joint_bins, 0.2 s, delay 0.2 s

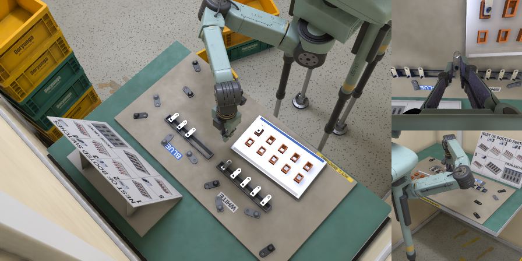R joints 68 107 -75 118 -70 93 -126, 638 -39 98, 5 0 -100, 3 100 0, 14. Torso joints 618. Base. Camera 1084 375 1376, -27 -35 -90, -68 73 -8

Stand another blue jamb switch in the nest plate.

123 134 133 142 138 123 145 16 128 128 128 128
